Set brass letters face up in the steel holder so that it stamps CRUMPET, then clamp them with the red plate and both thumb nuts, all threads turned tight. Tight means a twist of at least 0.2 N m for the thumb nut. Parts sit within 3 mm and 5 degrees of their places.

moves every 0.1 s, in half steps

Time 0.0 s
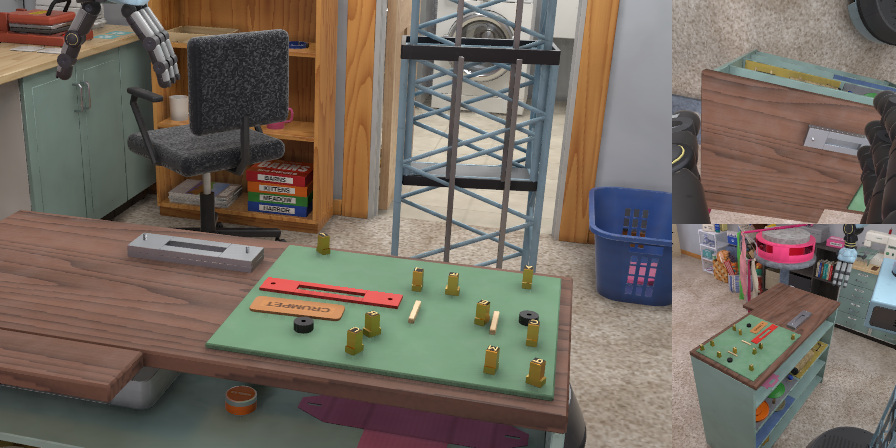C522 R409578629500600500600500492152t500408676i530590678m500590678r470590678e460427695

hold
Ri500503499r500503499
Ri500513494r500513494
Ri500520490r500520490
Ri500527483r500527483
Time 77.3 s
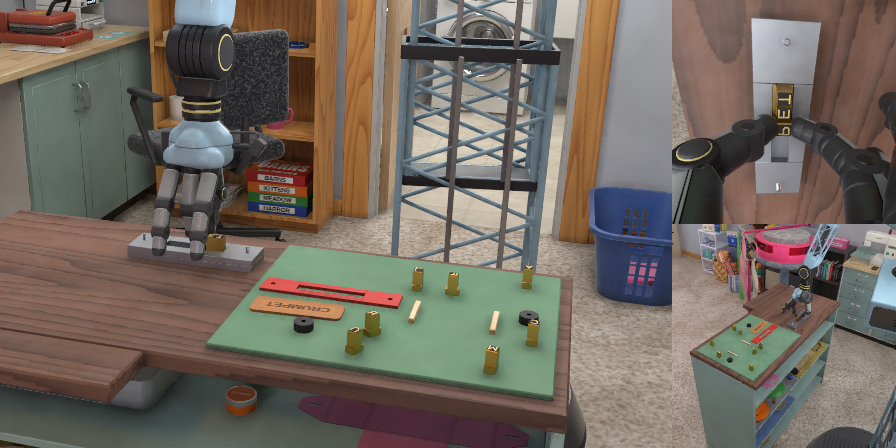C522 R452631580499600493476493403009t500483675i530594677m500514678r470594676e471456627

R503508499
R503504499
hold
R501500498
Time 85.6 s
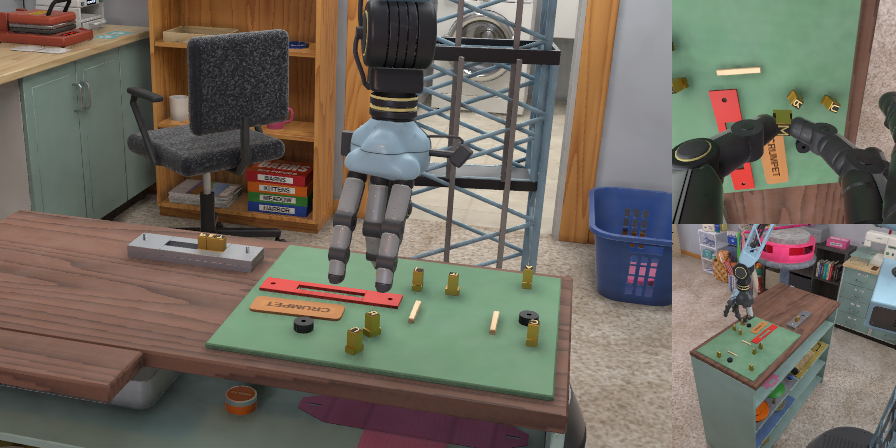C522 R518614522498600493466493406008t500482675i530594677m500514677r470594676e523444584

R406500579503496499500
R406500579503496499500
R407500577501496498500
R407500577500496500500
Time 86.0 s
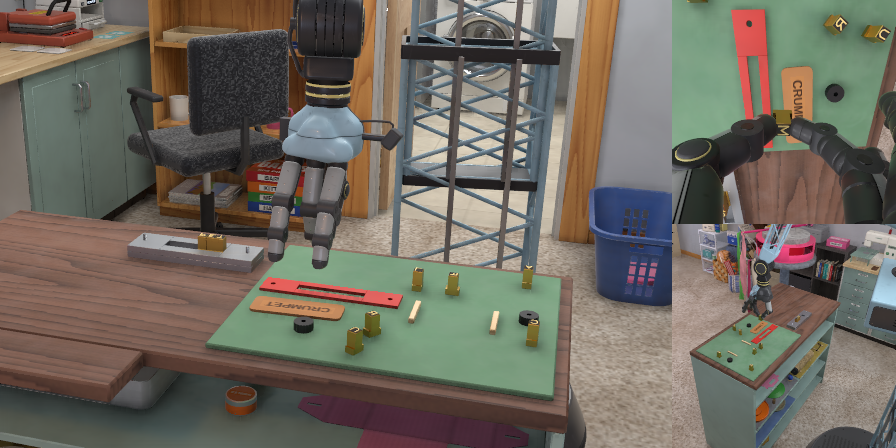C522 R498614539498600494469494405008t500482675i530594677m500514677r470594676e507441594

R406498579500494500500
R408498580
R406500579500496500500
R406502579500496500500
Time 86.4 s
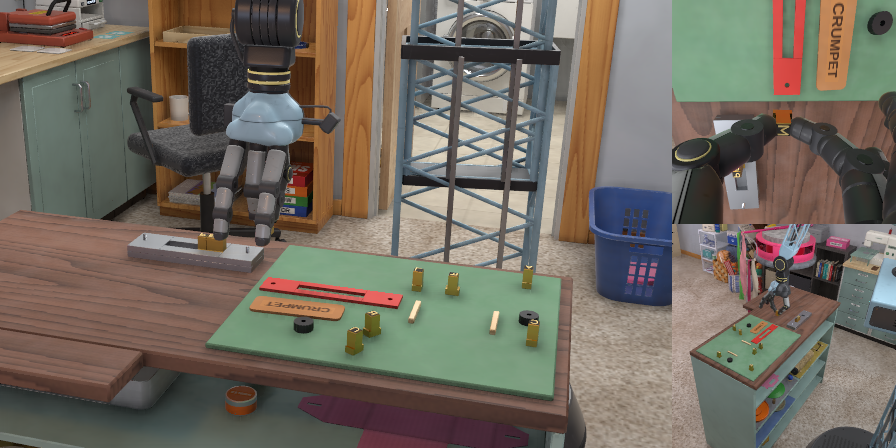C522 R477614556499600494473494404008t500482675i530594677m500514677r470594676e492440608

R407502577500496500500e426508578
R406502579500496500500
R411508575
R418520568500498500500
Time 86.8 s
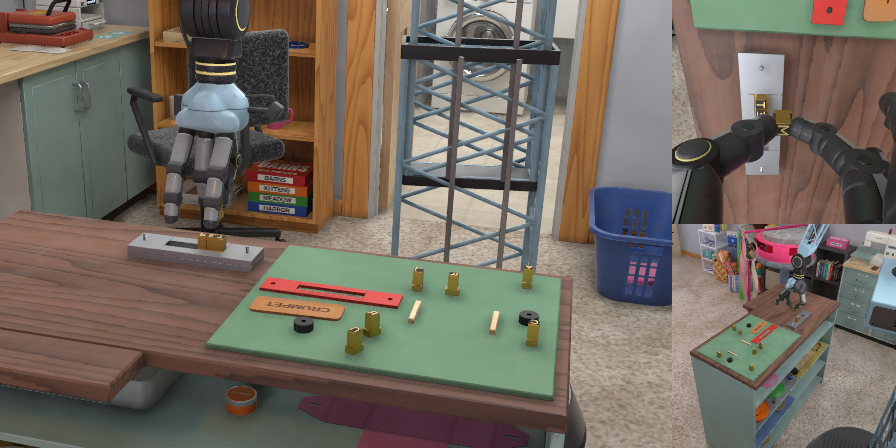C522 R457615573499600494475494403008t500482675i530594677m500514677r470594676e476442625

R439532551
R468540526
R493532507
R501516498
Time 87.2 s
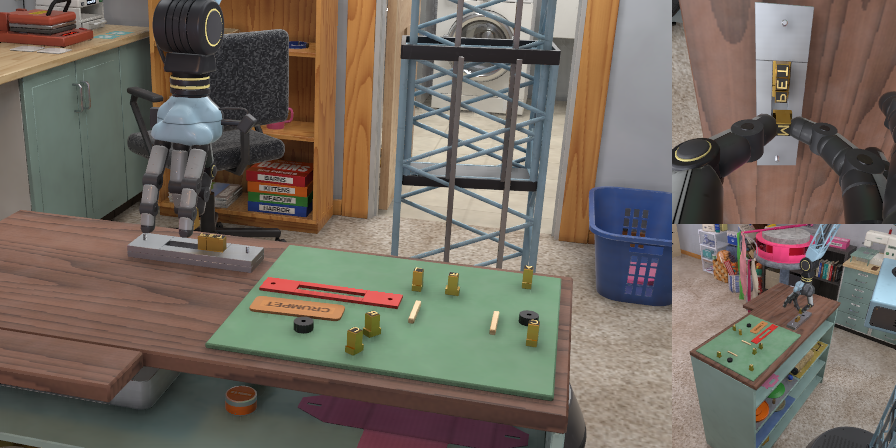C522 R448622580499600494476494403008t500482675i530594677m500514677r470594676e470450631

hold
hold
hold
R502502501
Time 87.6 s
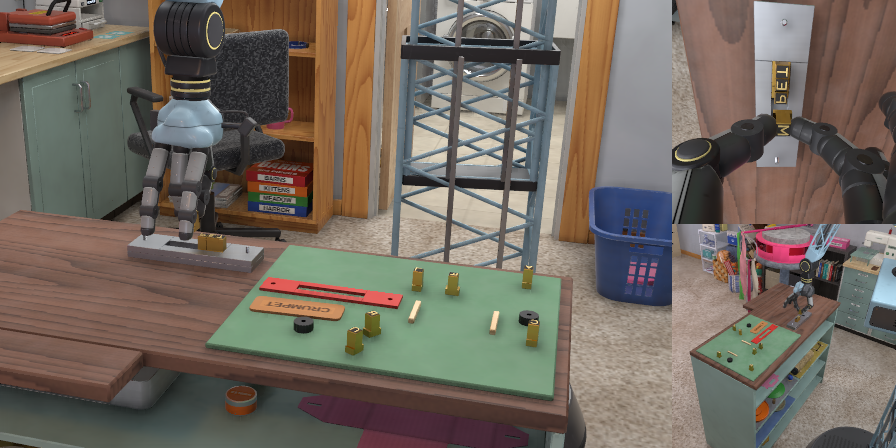C522 R448623580499600494476494403008t500482675i530594677m500514677r470594676e471450631

R502506501
R501510503503502499500
R499510502
R500510500501502498500
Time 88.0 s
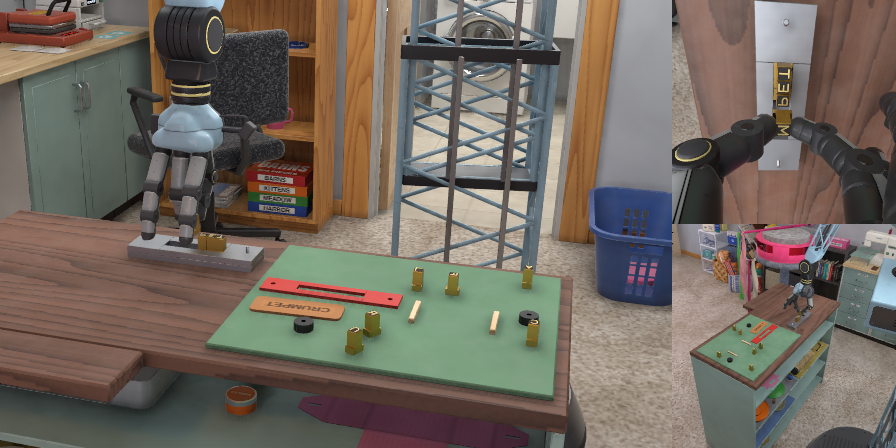C522 R448625581499600495475495403008t500482675i530594677m500514677r470594676e471452630

R500510500
R499510502
R500510500
R500510500
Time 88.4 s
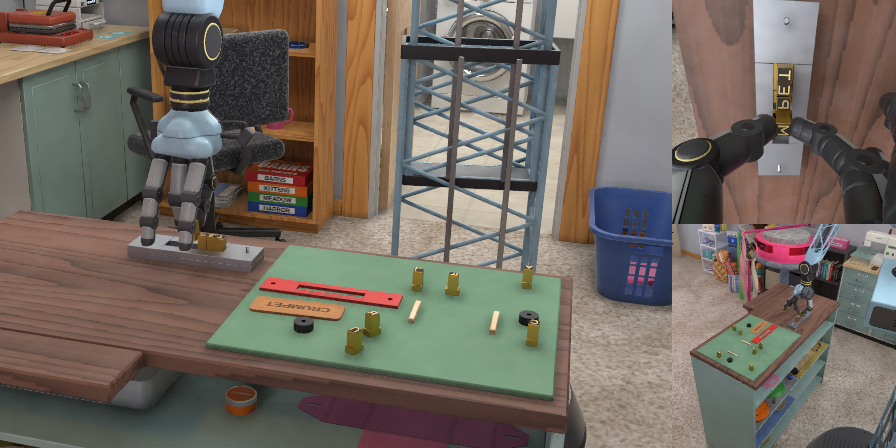C522 R448627581500600495475495403008t500482675i530594677m500514677r470594676e470454630

R502512501
R500512500
R501510498
R500510500
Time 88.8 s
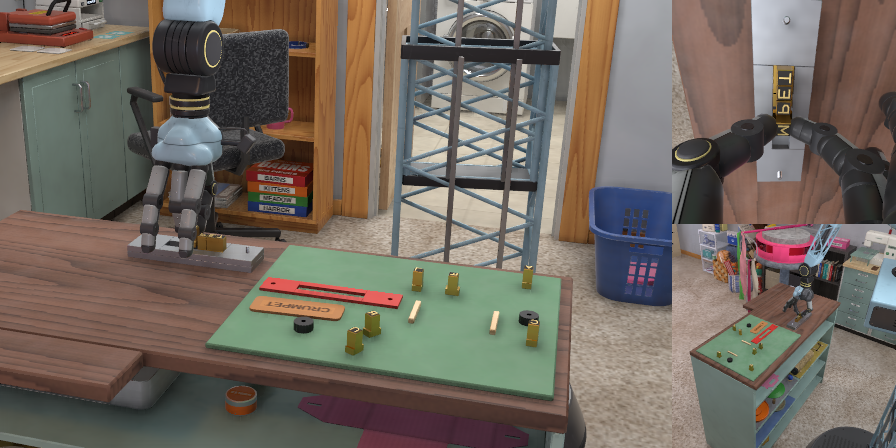C522 R448630581500600495475495403008t500482675i530594677m500514677r470594676e470456629

R502510501
R504508501
R504506498
R503504499
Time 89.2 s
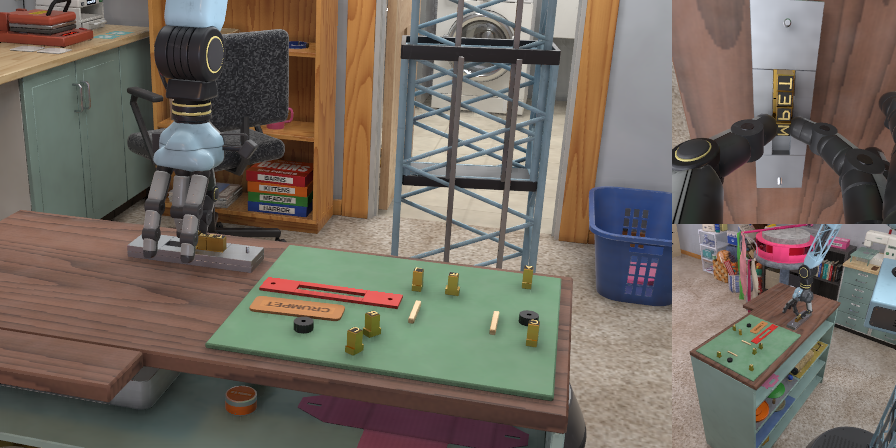C522 R449632580500600495475495403008t500482675i530594677m500514677r470594676e470458629

R502502501
hold
hold
R500500500t500508497m500488496
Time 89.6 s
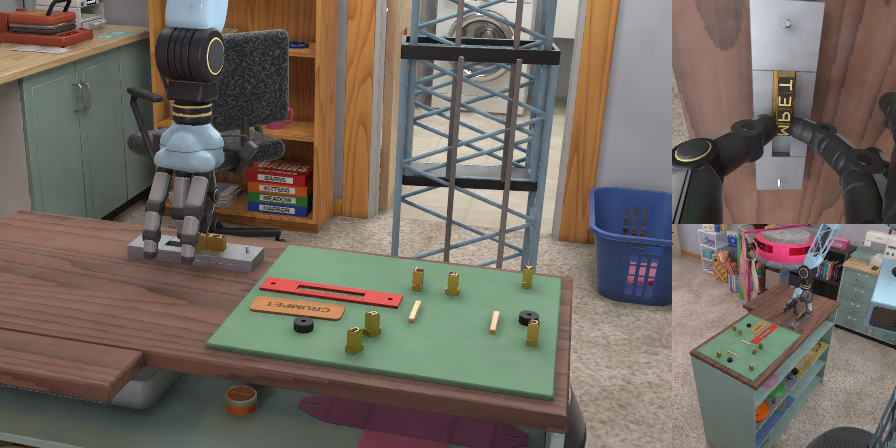C522 R449632580500600495475495403008t500482675i530594677m500514678r470594676e470458628

Rt500502499m500496499
R499498502t500499500m500500499
Rm500500499
Rt500499500m500500499
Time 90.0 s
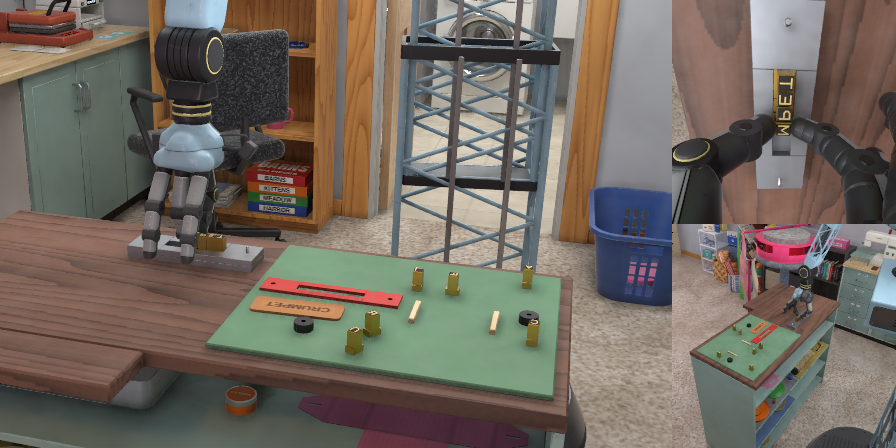C522 R449632581500600495475495403012t500481675i530594677m500516678r470594676e470458629

Rt500499500m500501500
Rt500496500i500504498m500504500r500504498
R500496500t500493500i500514493m500508500r500513494
R500478500t500494500i500517491m500506500r500520489
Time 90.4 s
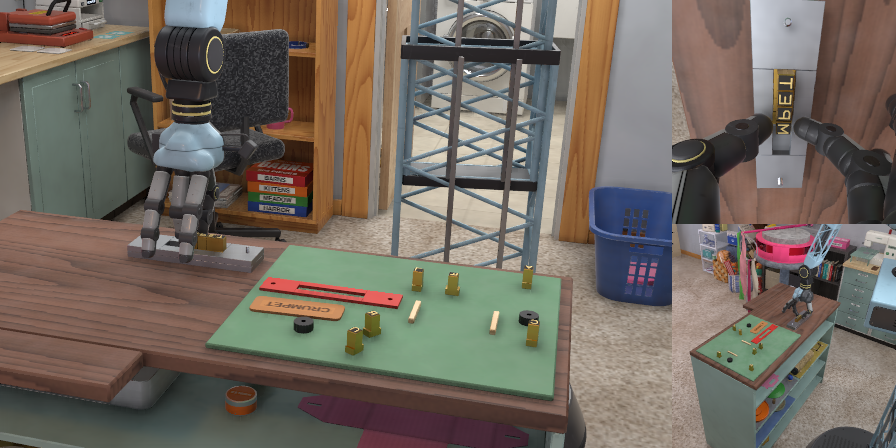C522 R449631581500600495475495403022t500476675i530603673m500521678r470602672e470458629

R503456495t500497500i500516490r500521487
R517438478i500514490r500516489
R536434457501502498500i500513490r500510492e524446482
R554450430501510498500r500506495e539460456
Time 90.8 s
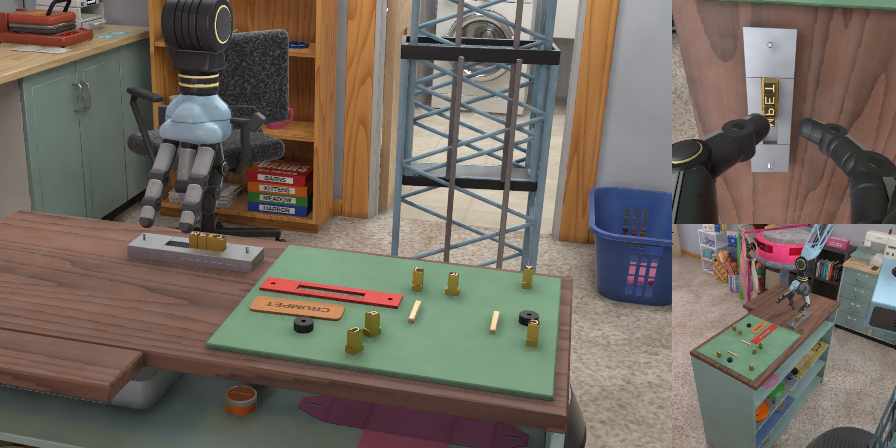C522 R454618574500600495473495404025t500474675i530621660m500523678r470622659e473447627

R571472413500514500500i500505495e553480432
R576490404502518501500
R576498404502520501500
R575500406500518500500
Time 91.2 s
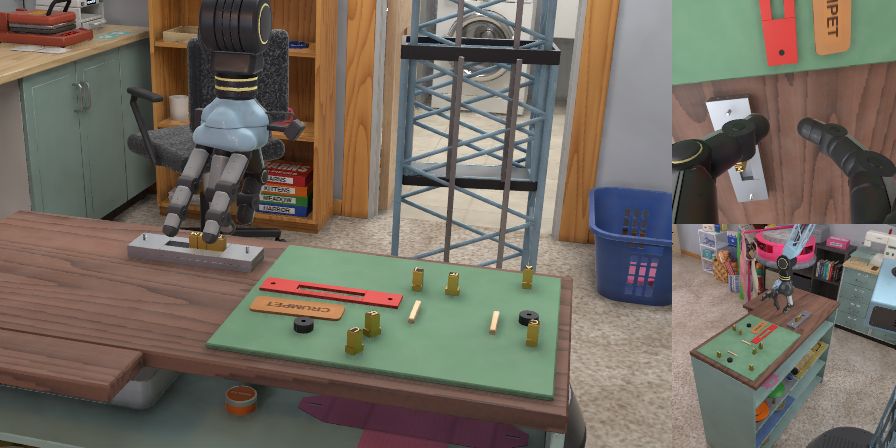C522 R470616554499600496460495409026t500474675i530624657m500523678r470624657e487445611

R575500406499518502500
R577500407499520502500i500501500
R578498405499518502500
R575498406499518502500
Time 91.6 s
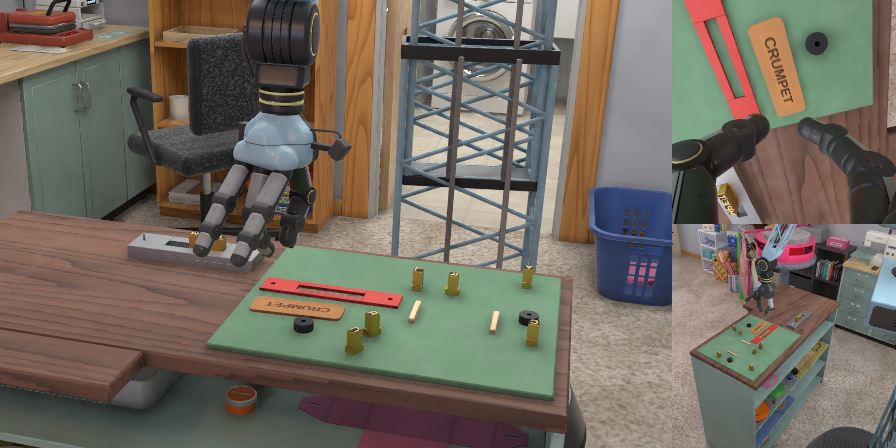C522 R487616533497600495447495415026t500474675i530626656m500523678r470624657e502448596

R575500406499518502500
R575502406499518502500
R574506408499518502500e565538454
R569518416500512500500e556548463
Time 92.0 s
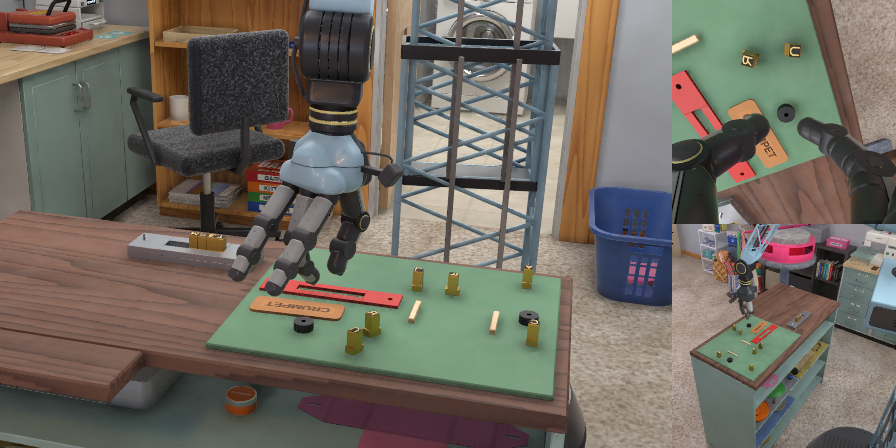C522 R503617512496600496436494423026t500474675i530625657m500523678r470624657e518454584

R557532430e551558467
R535540456497502501500e531552480
R515540481
R501524496
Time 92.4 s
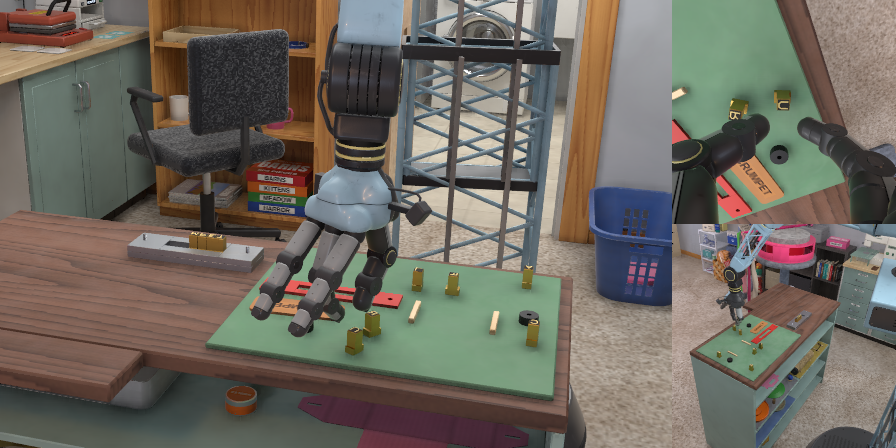C522 R510625504496600496435494425026t500474675i530625657m500523678r470624657e525466579

hold
hold
hold
R509520494500498500500t500501500m500499500
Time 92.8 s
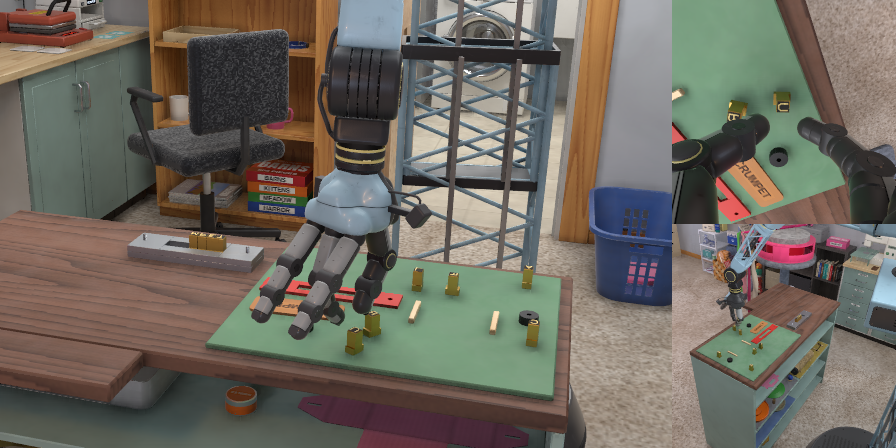C522 R510626504496600495435494424026t500474675i530625657m500523678r470624657e525466579

R516540487t500504500m500495500
R514538490500498500500t500508500m500496500
R503518495t500504500m500496500
R497504501t500504500m500496500
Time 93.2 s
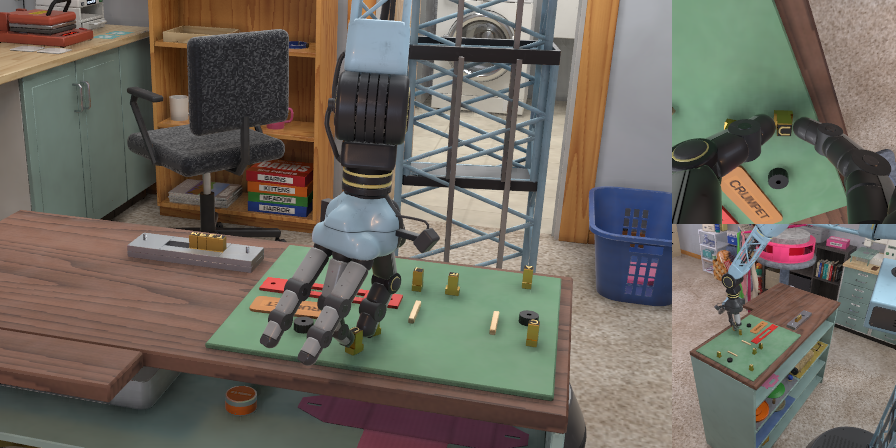C522 R512632502496600495436494424016t500480675i530625657m500519678r470624657e527474578

Rt500504500m500496500
Rm500496500
Rt500502500m500496499
Rt500506498i500496503m500489496r500494505
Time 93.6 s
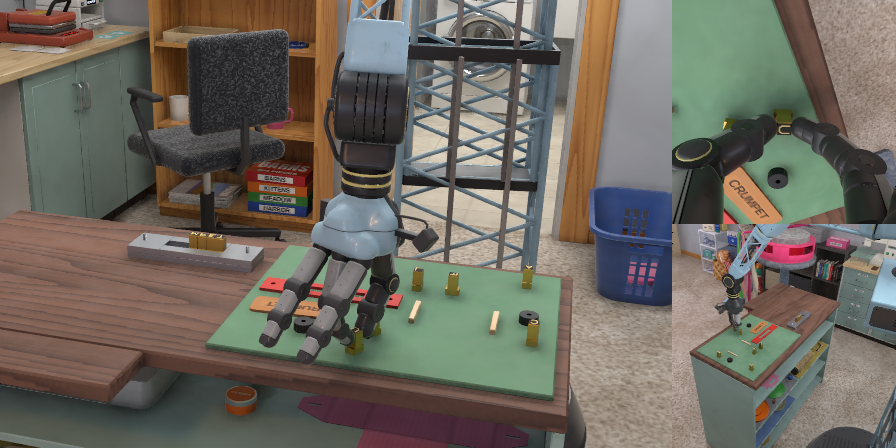C522 R512632502496600495436494424011t500482676i530625657m500516678r470624657e527474578

Rt500510495i500492507m500483492r500493506
Ri500493506r500492506
Rt500511496i500492506m500483493r500492506
Rt500512496i500492506m500483493r500492506
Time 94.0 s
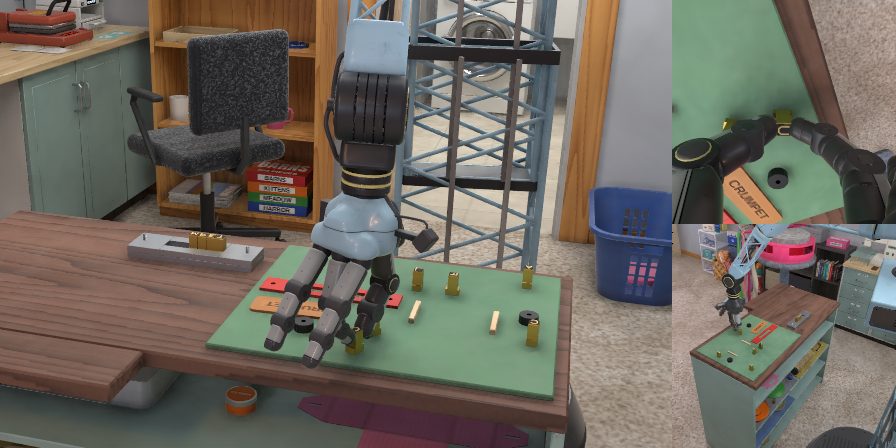C522 R512632502496600495436494424008t500483675i530615665m500514677r470614665e527474578

R500500500i500492506r500492505
Ri500492505r500492505
Ri500494504m500482493r500492505
Rr500492505
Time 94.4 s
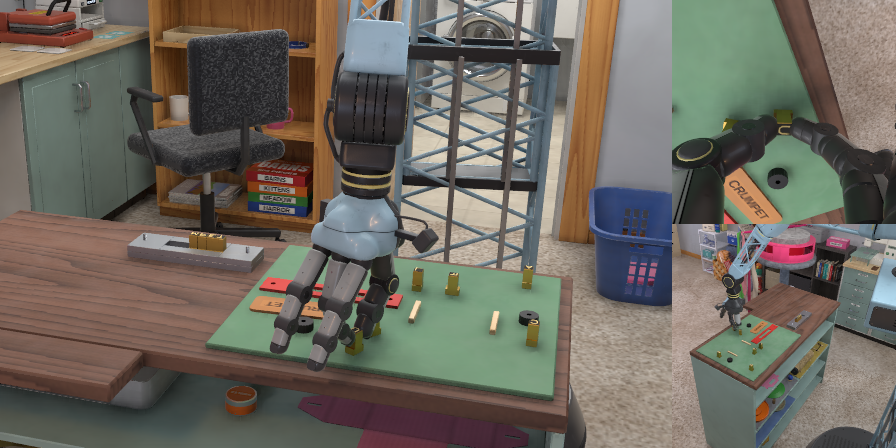C522 R512633502496600495436494424008t500483675i530606671m500515678r470604672e527474578

R500496500t500511496i500496502r500492504
R500476500
R498452503t500510496m500484493r500495502
R484426520500498500500i500497502r500496502
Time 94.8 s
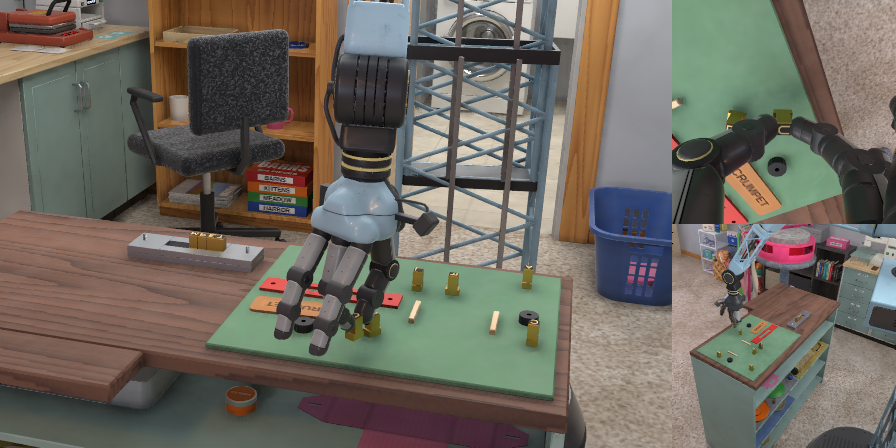C522 R512626503496600495436493424008t500483675i530602673m500515678r470597675e527469578

R467418543502496501500t500509496i500496502m500485494
R443436567503490499500i500497501m500486494
R426464588501486498500i500499500
R417486598501482498500i500498501
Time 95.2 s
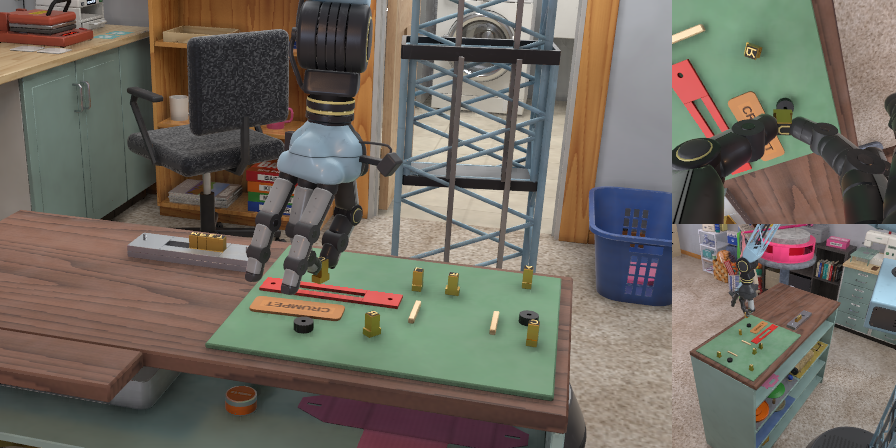C522 R498614519496600494442493419009t500483675i530599675m500515678r470594677e517451585

R417496598501482498500i500497501e415472558
R417500598501482498500m500485494e415480561
R417500598502482501500e422482563
R417500598502480501500i500499501e424484567
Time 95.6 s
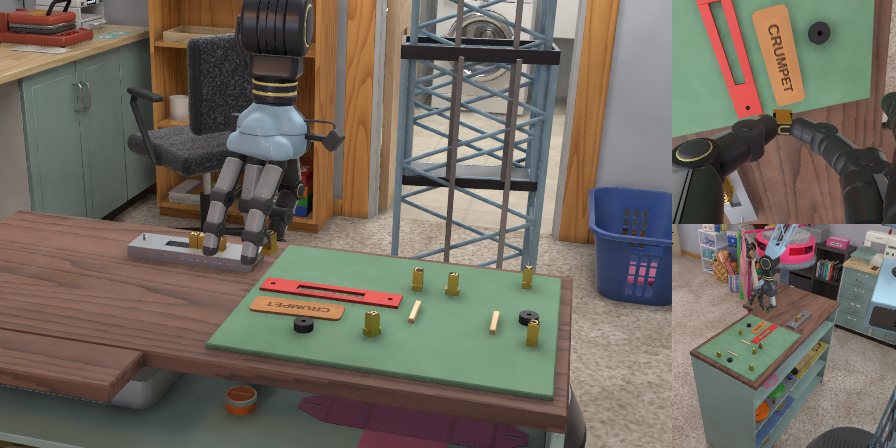C522 R480614540497600494455493411009t500483675i530596676m500515678r470594677e500445598

R417498598501480498500e424490570
R417498598501482498500e426492573
R417500598500482500500e427494579
R419502599500482500500
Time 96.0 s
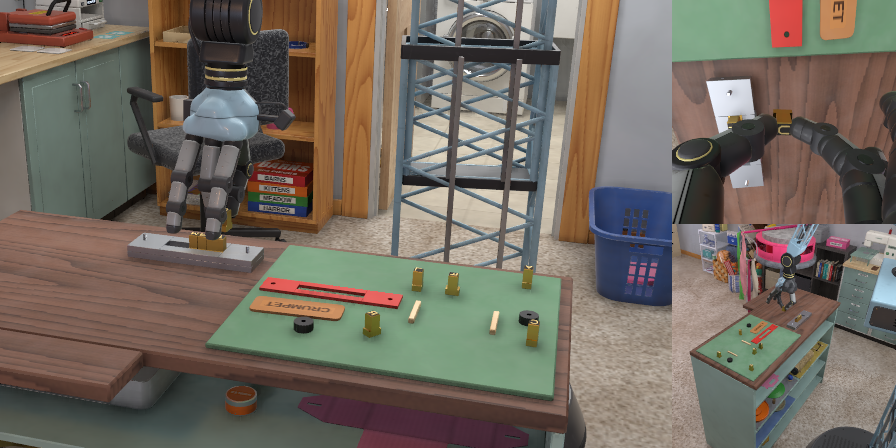C522 R462614562498600494469493405009t500483675i530595677m500515678r470594677e484443614

R420504598501484498500
R424514591501488498500
R432526580500494500500
R456538550
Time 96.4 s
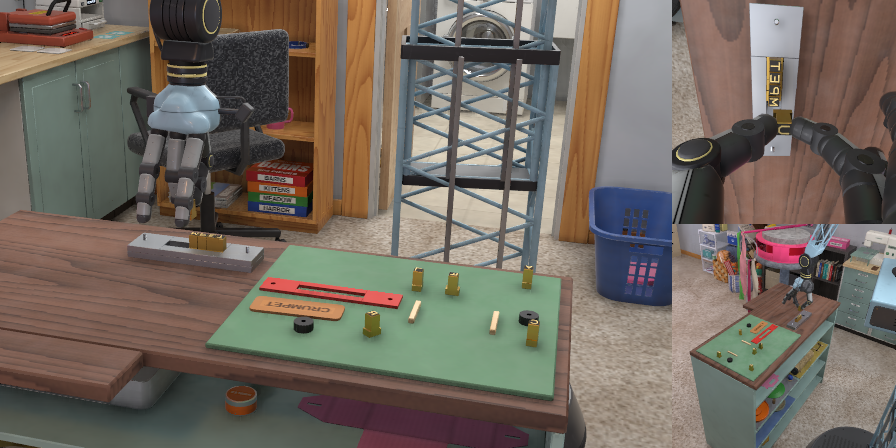C522 R446618580499600494476494403009t500483675i530595677m500515678r470594677e471446632

R481540521
R497526505
R500508500
hold
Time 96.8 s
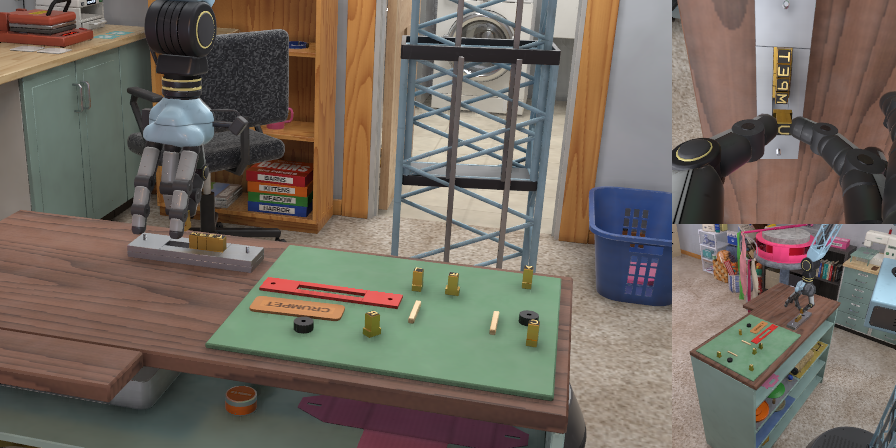C522 R445623582499600494476494403009t500483675i530595677m500515678r470594677e469451633

hold
hold
R502504501
R502508501
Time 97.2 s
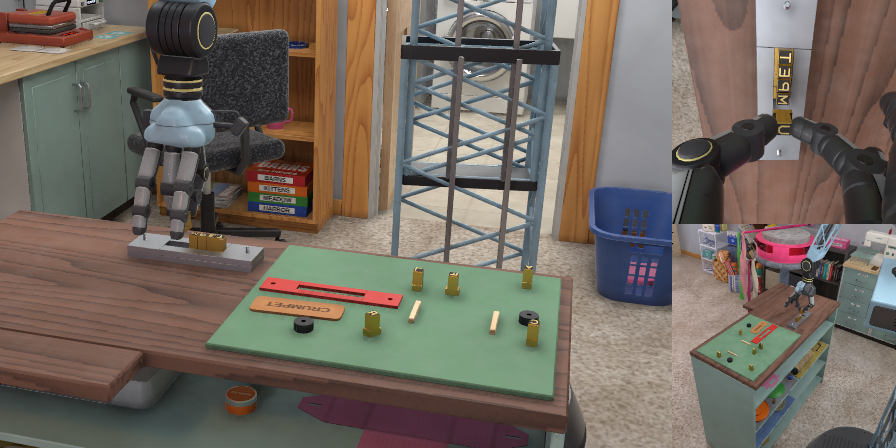C522 R445623582499600494476494403009t500483675i530595677m500515678r470594677e469451633

R502510501498498499500
R503510499
R502510501498500499500
R501510498
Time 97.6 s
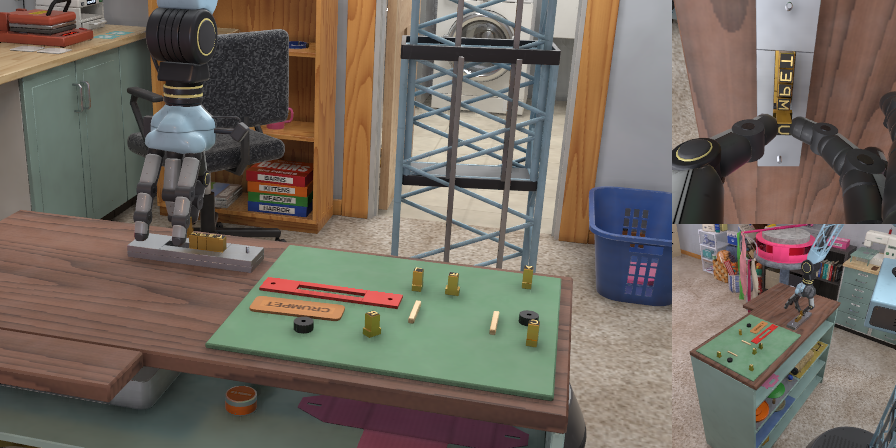C522 R445626582500600493476493403009t500483675i530595677m500515678r470594677e468453633

R500510500
R500510500
R500512500
R502512501
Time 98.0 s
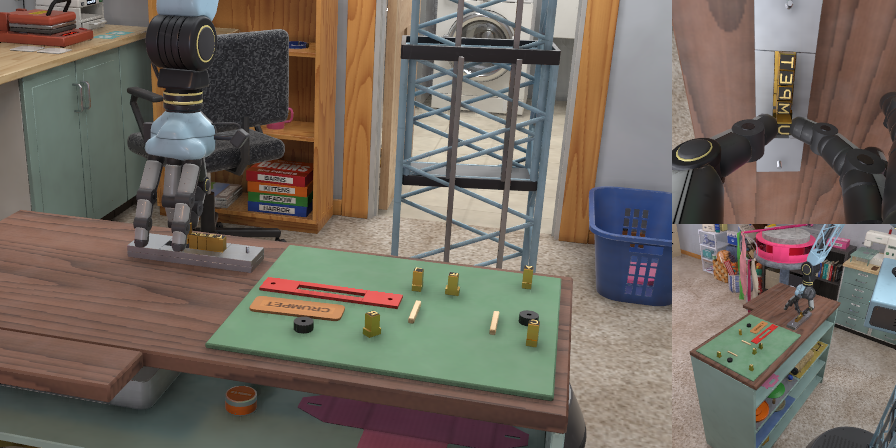C522 R445628582500600493476493403009t500483675i530595677m500515678r470594677e468456633

R502510501
R500510500
R501510498
R503510499
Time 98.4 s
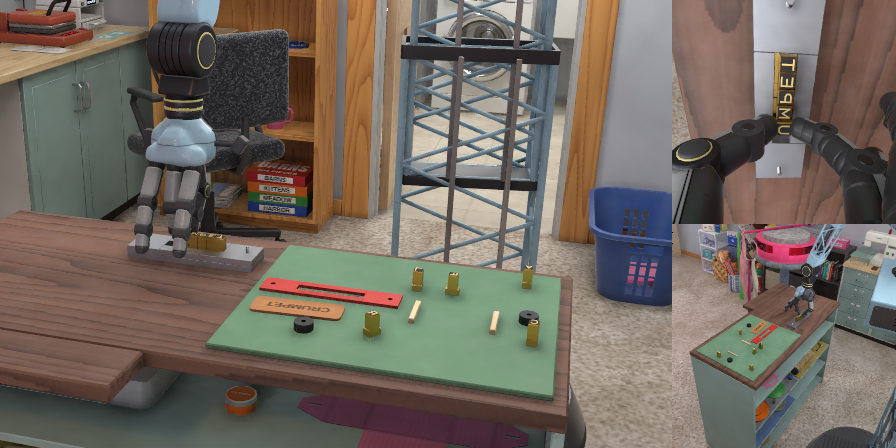C522 R445631582500600493476493403009t500483675i530595677m500515678r470594677e468458633

R504508501
hold
R502502501
R502502501
